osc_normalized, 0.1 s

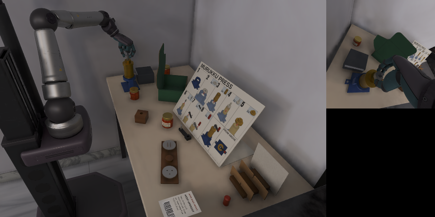R 422 405 213, -1 1 -100, 93 -38 -1, 22, tips 16 28 124, 23 65 125, 5 64 125, -10 43 56, -22 41 51. Base. Camera 213 -826 731, 27 76 -59, 94 -33 1

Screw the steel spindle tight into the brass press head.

[0.002, 0.001, -0.001, 0.000, -0.003, -0.193, 0.87, -0.013, -0.050, 0.021, 0.010, 0.032, 0.012, 0.000, 0.018, 0.012, 0.000, 0.000, 0.000, 0.000, 0.000, 0.000, 0.000, 0.000, 0.000]
